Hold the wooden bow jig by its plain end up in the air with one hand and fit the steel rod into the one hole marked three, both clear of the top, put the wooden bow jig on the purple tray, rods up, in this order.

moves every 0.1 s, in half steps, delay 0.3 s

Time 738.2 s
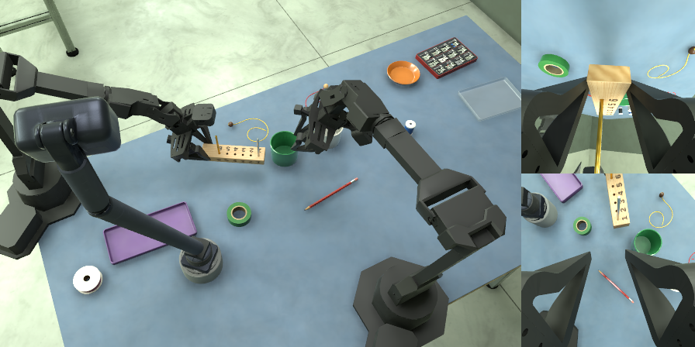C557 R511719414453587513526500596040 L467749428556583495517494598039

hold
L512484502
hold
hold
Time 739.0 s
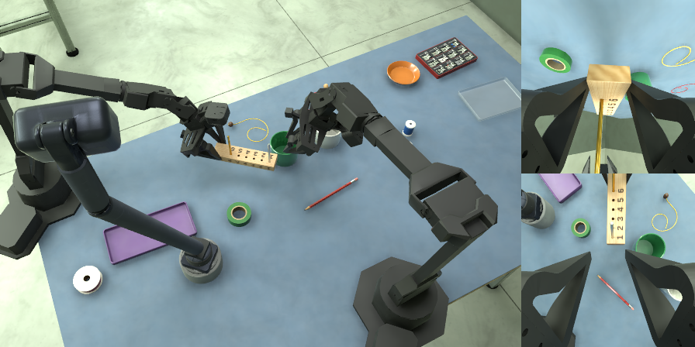C557 R509722415453587513526500597040 L472749428555583489526495596039

R470524510504508503476
R457534514506512503500
R453536515508512503500
R457534514508508503500
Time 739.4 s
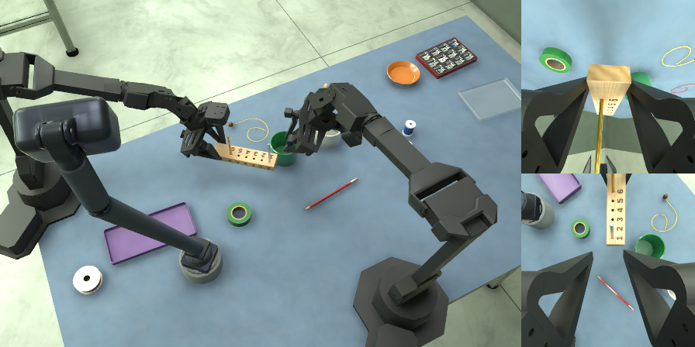C557 R507723416453587514528499596027 L472749428555583489526495596039

R468532511
R477526507
R483520504500502502500
R488512502
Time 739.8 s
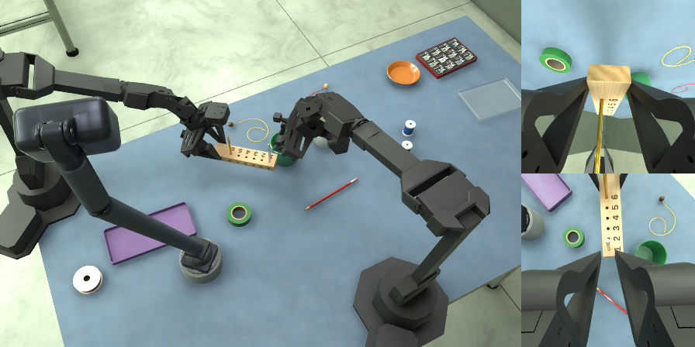C557 R501729418452586519532497595016 L473749428555583489526495596039

hold
R494502499
hold
hold
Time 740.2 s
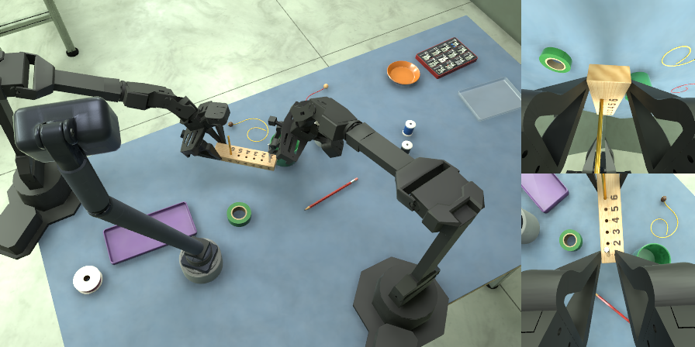C557 R499731419452586519533497594016 L473749428555583489526495596039

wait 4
R494492501502500502500
R490484502503498505500
R490466502509498507500
R491448503513498510500
R491444503
hold
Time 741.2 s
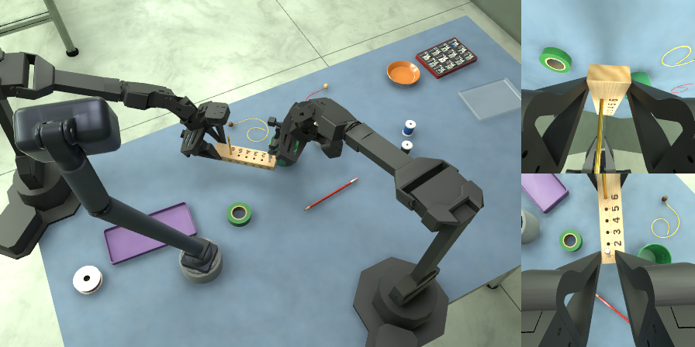C557 R499732419452586519533497594016 L473749428555583489526495596039

R494450501511500510500
R496456499
hold
hold
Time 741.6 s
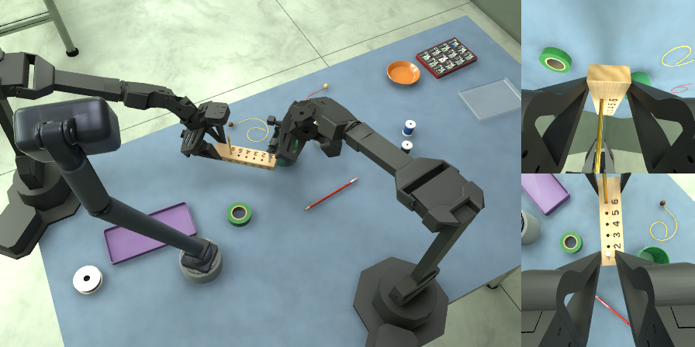C557 R499730419451585521532496595016 L473749428555583489526495596039

hold
hold
hold
R498462500509500507497
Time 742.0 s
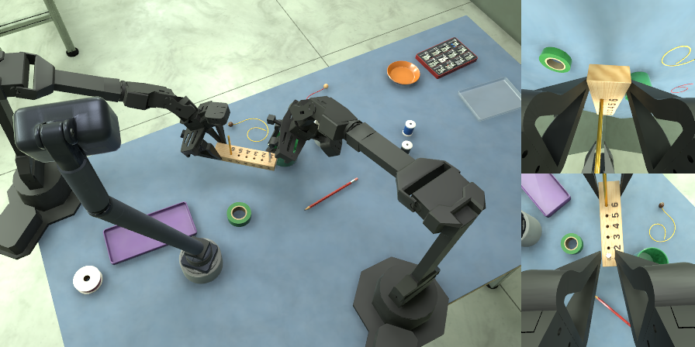C557 R498729419451584521532496594016 L473749428555583489526495596039

hold
R498464500509500507496
hold
R498466500507500505497
hold
R500468498507500505497
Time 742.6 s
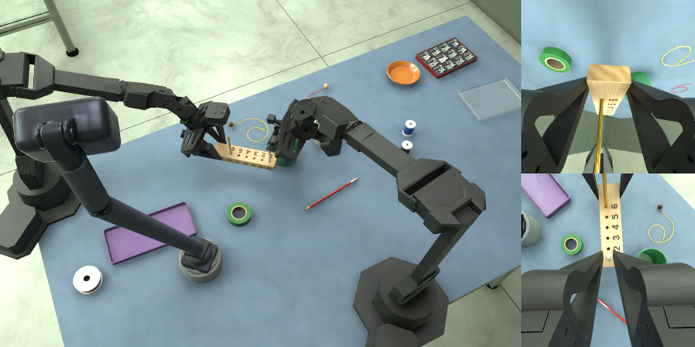C557 R498729419450584521533495594011 L473749428555583489526495596039

hold
hold
hold
R498464498
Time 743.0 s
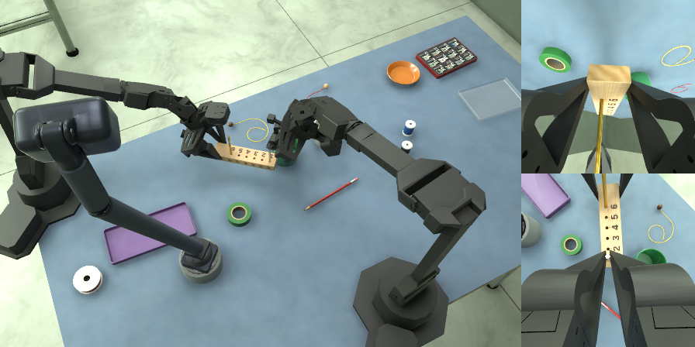C557 R498729419450584522533495594004 L473749428555583489526495596039

R498462498507498507509
R498458498
R498454498509498507500
R498452500509500507500
R498452500509500507509
R498454502509500507500
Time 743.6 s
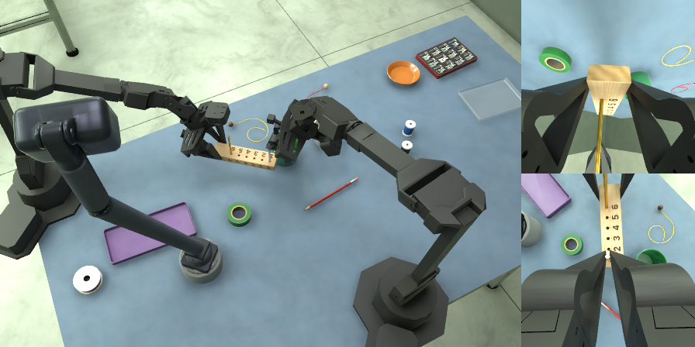C557 R498728419450584521532495595004 L473749428555583489526495596039

hold
hold
R498460500
hold
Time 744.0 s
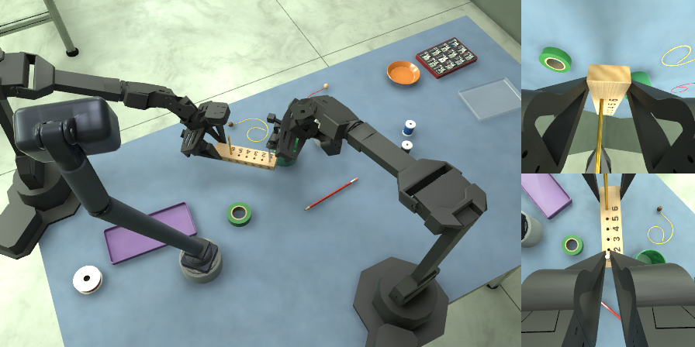C557 R498728419449584522532495595005 L473749428555583489526495596039

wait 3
R500458500
R500454500507500505500
R500448498
R500442500
R498436500
R496438499
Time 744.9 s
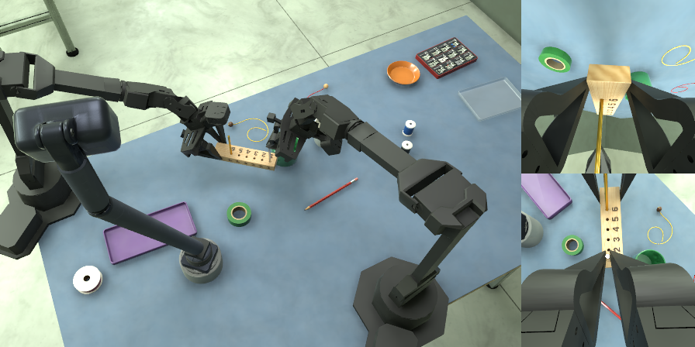C557 R498727419450584521532495595005 L473749428555583489526495596039

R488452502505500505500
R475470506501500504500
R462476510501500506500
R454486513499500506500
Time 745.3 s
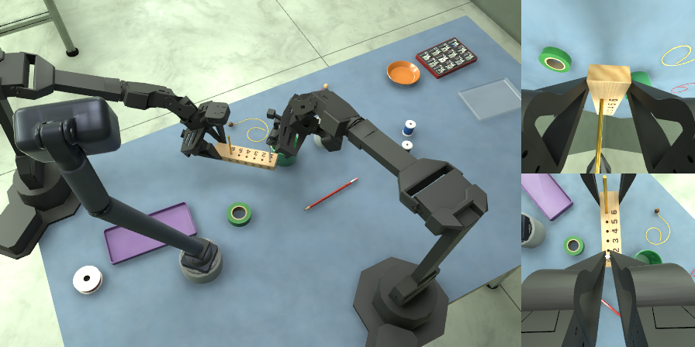C557 R498723419450584522532495595005 L473749428555583489526495596039

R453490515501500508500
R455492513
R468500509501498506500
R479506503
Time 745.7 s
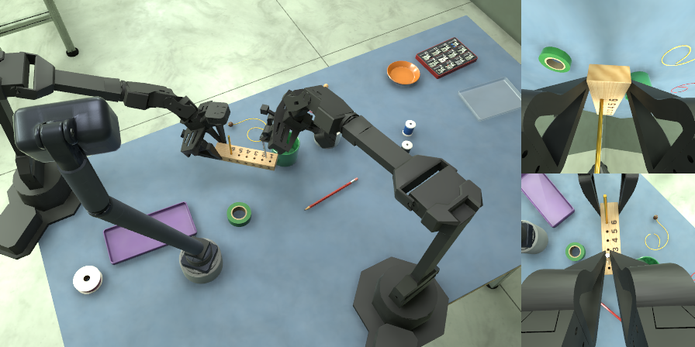C557 R493722421448583521532496595005 L473749428555583489526495596039

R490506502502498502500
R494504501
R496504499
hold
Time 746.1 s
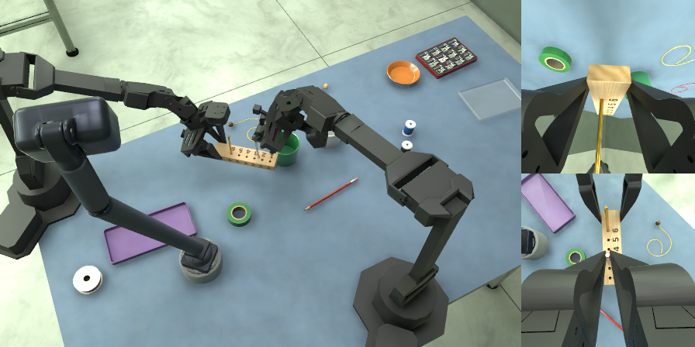C557 R489723421447582520532497595005 L473749428555583489526495596039

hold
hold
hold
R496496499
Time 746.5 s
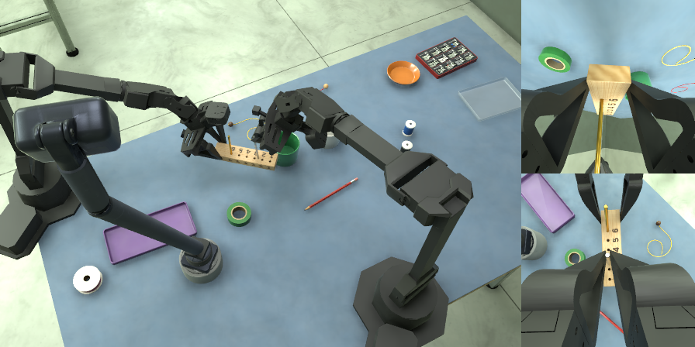C557 R489725421447582521532497595005 L473749428555583489526495596039

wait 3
R496490501500500502500
R494482501
R498464500503500507500
R500446500509500509500
R502448500510502514500
R504452501512502516500
R502456500513502518500
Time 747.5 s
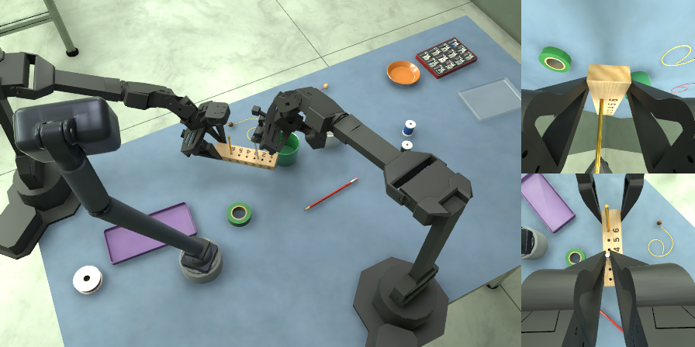C557 R489724421447582520532498595005 L473749428555583489526495596039

R502462498511502518500
R502466498509502518500
R502468498510502516500
hold
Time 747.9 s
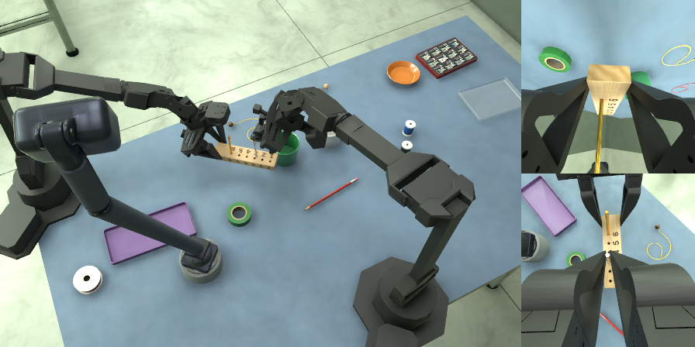C557 R489723421443579522532497595005 L473749428555583489526495596039

R502468498
hold
R502466498507500507500
hold
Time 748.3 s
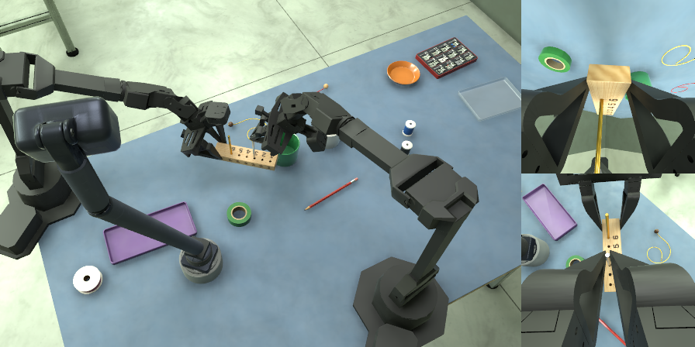C557 R489723422440576523532497595005 L473749428555583489526495596039

hold
hold
hold
hold
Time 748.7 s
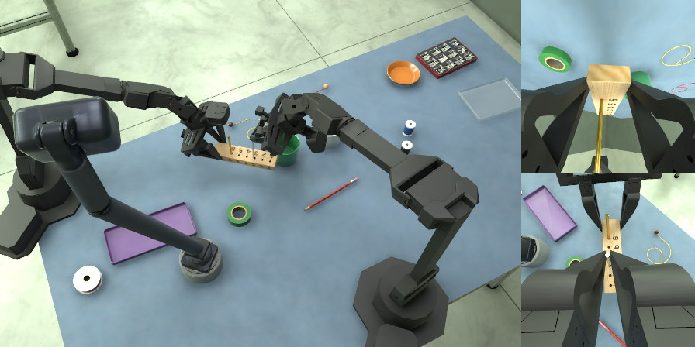C557 R489723422439576523532497595005 L473749428555583489526495596039

hold
hold
R504468499
R506470499
R506472499505502505500
R506472499
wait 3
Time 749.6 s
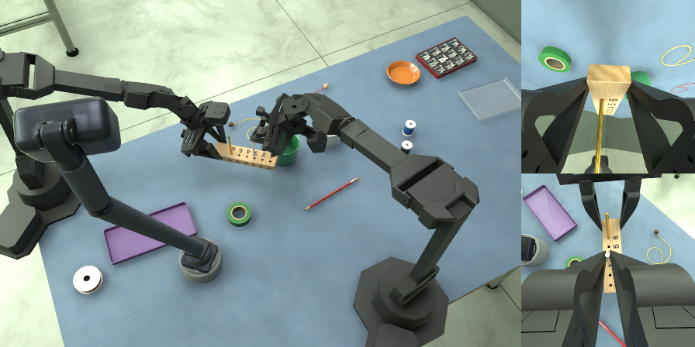C557 R489724422439576523532497595005 L473749428555583489526495596039

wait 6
R506472501
R506474501507504505500
R506476501
hold
hold
hold
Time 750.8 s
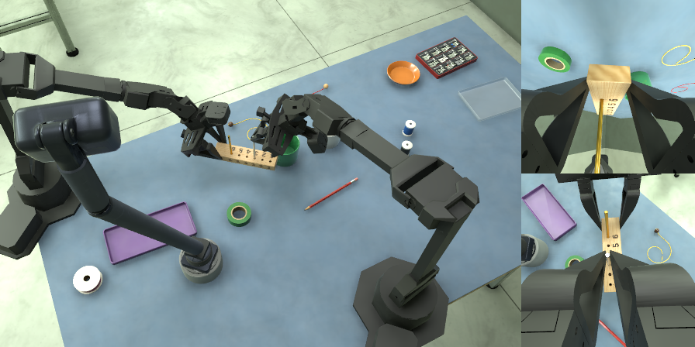C557 R489725422440576524533497594005 L473749428555583489526495596039

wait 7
R503470496
R503472496
hold
R501474496507500507500
hold
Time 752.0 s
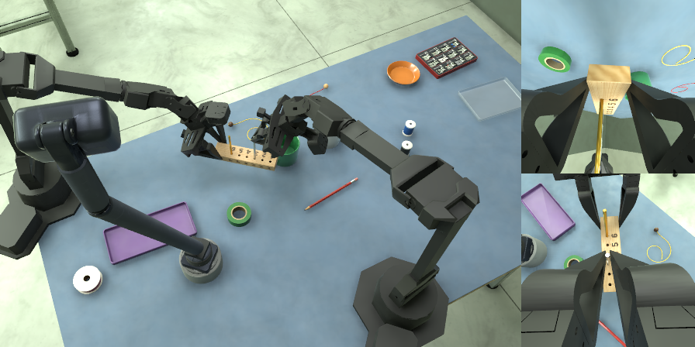C557 R490725422440576524534497594005 L473749428555583489526495596039

hold
R502468498
hold
hold
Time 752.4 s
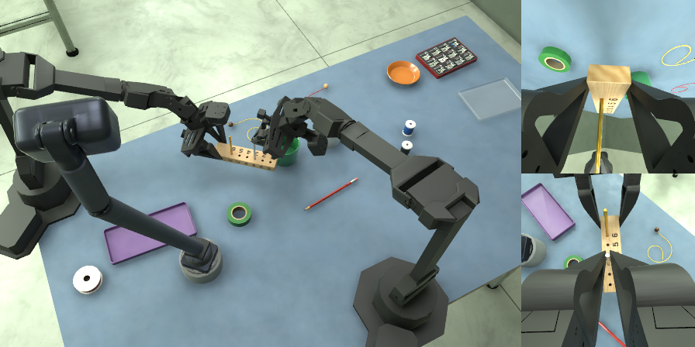C557 R490726422440576524534497594005 L473749428555583489526495596039

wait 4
R502470498
R502472498
R504476499507500507500
R504476499
hold
hold
R504470501505502507500
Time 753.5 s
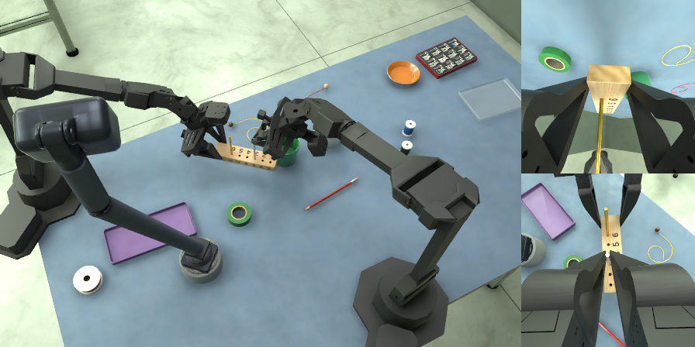C557 R490727421439576524533497594005 L473749428555583489526495596039

hold
hold
hold
hold
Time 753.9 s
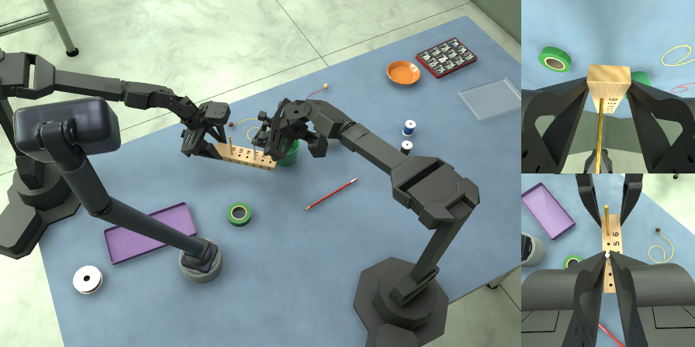C557 R490727421439575524533497594005 L473749428555583489526495596039

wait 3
R502472500507502507500
R502476500
R504480501
R504480501507504507500
R504480501
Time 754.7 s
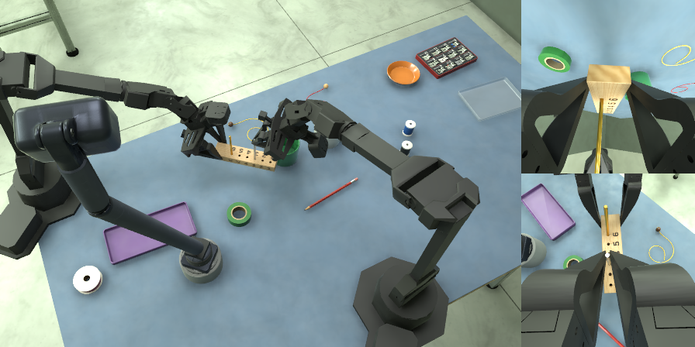C557 R490728422438575524534497594005 L473749428555583489526495596039

R502478500
hold
hold
hold
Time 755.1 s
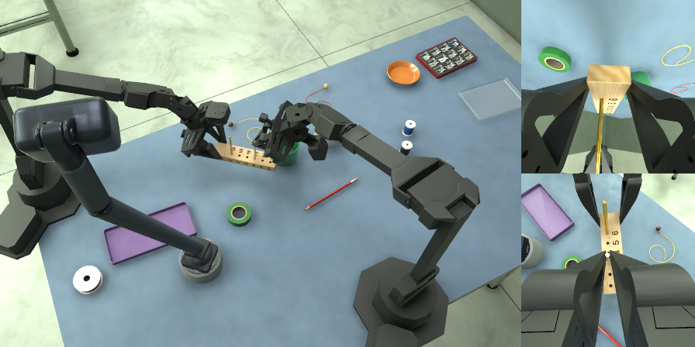C557 R490729422438574525535497594005 L473749428555583489526495596039

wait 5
R502470498505500505526
hold
hold
hold
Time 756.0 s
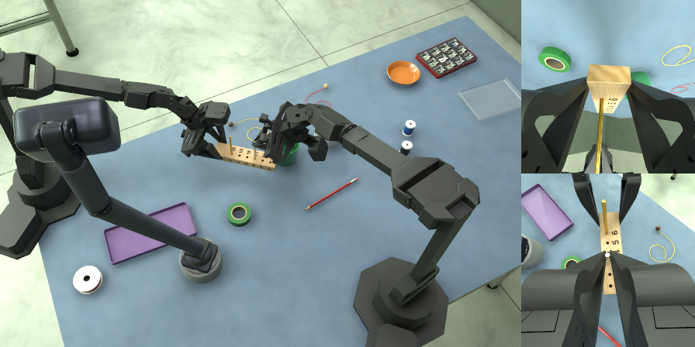C557 R490729422438574525535497594005 L473749428555583489526495596039

hold
hold
hold
hold
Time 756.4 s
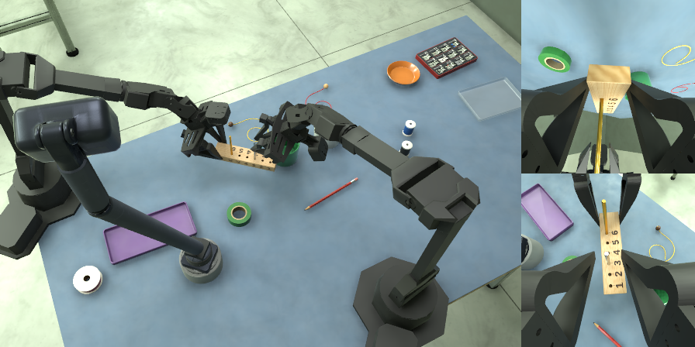C557 R490729422438574525535497594031 L473749428555583489526495596039

R505466497505500505514
R511460496
R524446487
R542426478
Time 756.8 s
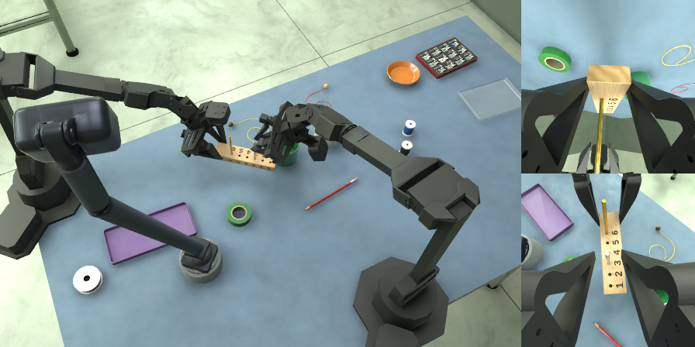C557 R490729422438574525535497594036 L473749428555583489526495596039

R556414462
R569408448 L508486503501502496500
R567414443 L500482502501508494500
R561428446 L488474502501520492500
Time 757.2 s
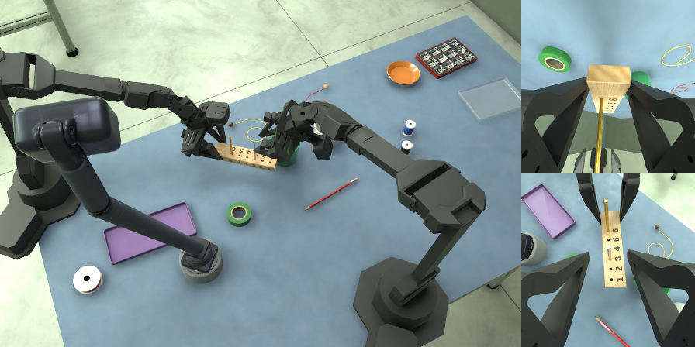C557 R495724419438574525535497594045 L473749428555583489526495596039

R545444458505502505500 L474472500503536492500
L460474496503554494500
L458476494501564496500
L461484492498572498500
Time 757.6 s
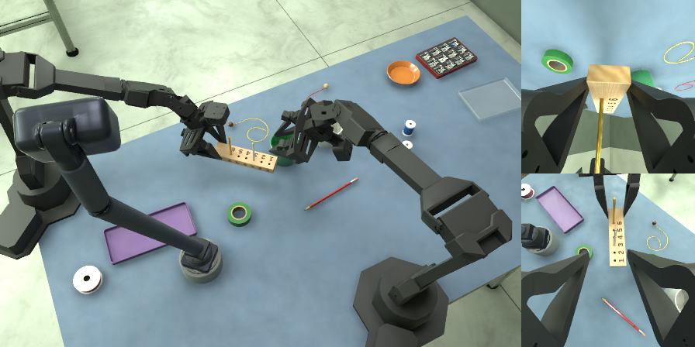C557 R503716412437574526535497594045 L471750428554583485536494593039

L463492490498574500500
L469496489500576500500
L470500483500576502500
L473498476500578500500
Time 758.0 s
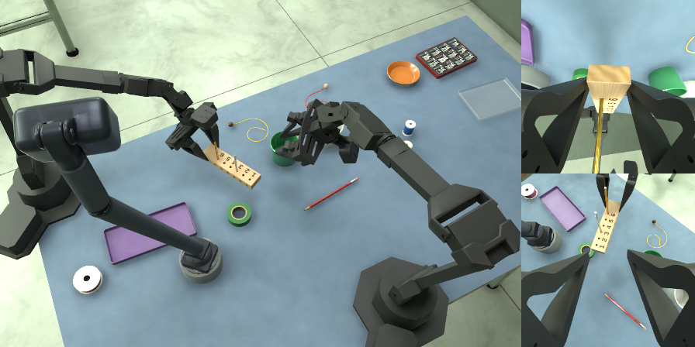C557 R505715411437574526535497594045 L464750426543584467569494573039

L474498472500578500500
L477498468500580500500
L479500462500580500500
L480500457500580500500
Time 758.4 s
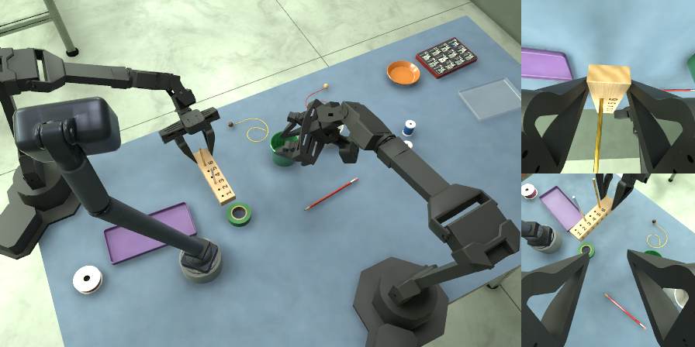C557 R505715411437574526535497594045 L458752423524585452593495538039

L479502450500580500500
L478504446500580500500
L479506440500580500500
L477508436500580500500
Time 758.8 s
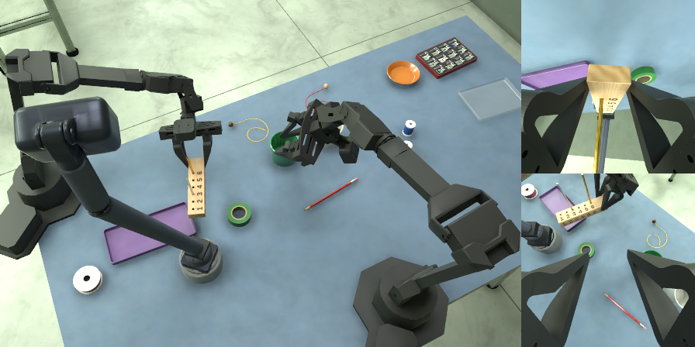C557 R505715411437574526535497594045 L454754417501585447600496495039

L476510432500580500500
L472512429500582500500
L471516425500580500500
L469518425500578498500
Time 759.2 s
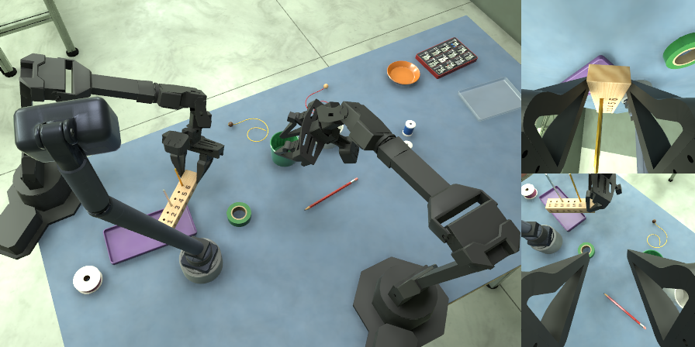C557 R505715411437574526535497594045 L450756408478585452589497454039

L470526431500568500500
L474534443500554500500
L482536461500536500500
L491530478
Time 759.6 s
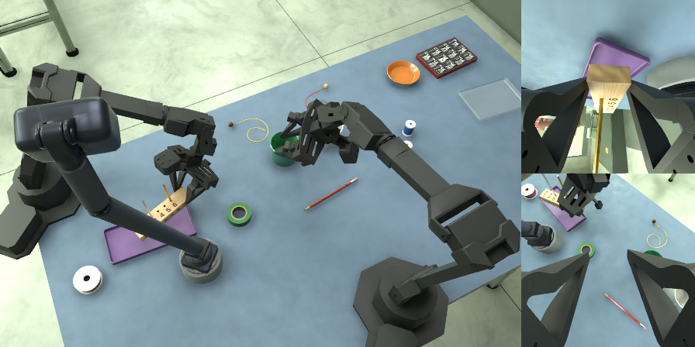C557 R505715411437574526535497594045 L444760397459584465562498422039

L496522489500510498500
hold
hold
hold
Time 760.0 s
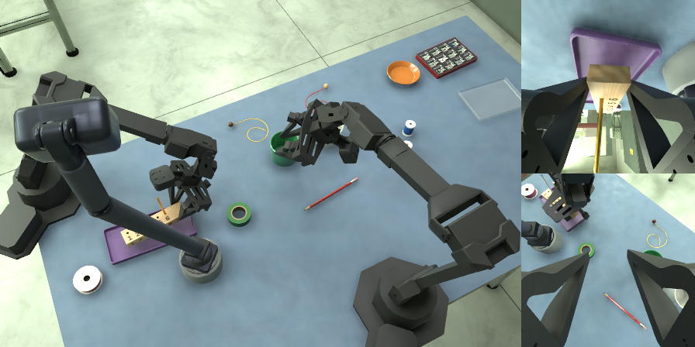C557 R505715410437574526535497594045 L442766392454584472550498413039

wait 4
L498502498498500500500
L499506496
L499510496
L499512496496500499500
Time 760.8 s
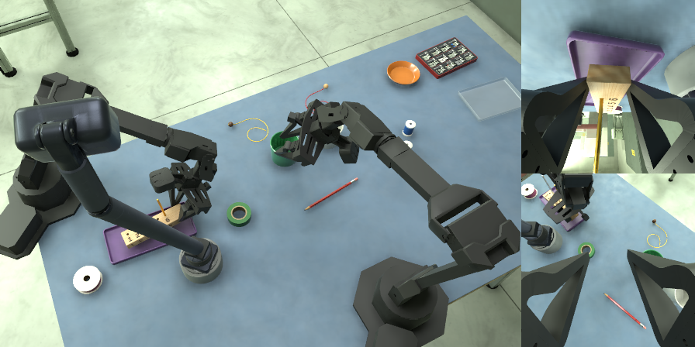C557 R505715410437574526535497594045 L442767392454585473549498413039

L499512494
L499512494
L499512496
L498512498
